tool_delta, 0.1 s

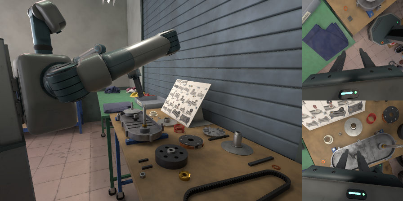R -65 177 981, 26 96 -4, -15 0 -99, 34. L -387 123 1223, 0 100 0, -17 0 -99, 56. Base. Camera 1188, 0 21 98, 100 1 0

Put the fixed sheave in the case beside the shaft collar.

R558532520499496499500 L499500500 B500500500
